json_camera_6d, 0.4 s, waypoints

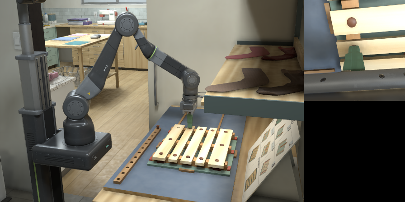R 177 113 1655, 2 95 30, -30 29 -91, 0. Base. Camera 685, -2 -95 -30
{"arm": {"position": [0.177, 0.113, 1.655], "rotation": [0.953, 0.069, -0.293, -0.301, 0.295, -0.907], "gripper": 0.000}, "base": [0.000, 0.000, 0.000]}

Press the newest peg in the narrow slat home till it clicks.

{"arm": {"position": [0.176, 0.120, 1.656], "rotation": [0.953, 0.078, -0.292, -0.301, 0.291, -0.908], "gripper": 0.000}, "base": [0.000, 0.000, 0.000]}
